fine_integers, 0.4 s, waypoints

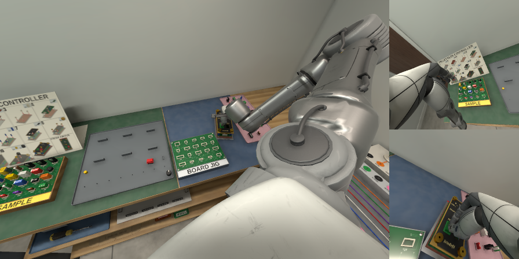R 441 -518 77, 5 -4 -100, 74 -67 7, 0, tips 17 43 132, 19 57 134, 7 47 74, -11 45 66. L 581 345 416, 0 0 -100, -100 0 0, 104, tips 9 10 133, 25 -112 135, 6 -113 135, -11 -113 131. Base. Head -39 48. Camera 114 -50 640, 51 -42 -75, -63 -77 0
44098,-51791,7675,28162,12498,453,0,1749,4320,13246,1882,5681,13435,715,4695,7360,-1057,4487,6599,58101,34460,41612,22190,-22186,-36,10370,877,991,13309,2491,-11246,13485,646,-11258,13531,-1139,-11328,13127,0,0,0,-6860,8436

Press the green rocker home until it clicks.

44011,-51768,8013,28145,12470,418,1854,1530,2657,13379,1611,7292,13519,621,4702,8046,-1064,4338,7068,57913,34482,41741,22198,-22186,-20,10370,877,991,13309,2491,-11246,13485,646,-11258,13531,-1140,-11328,13128,21,-7,1,-6842,8436
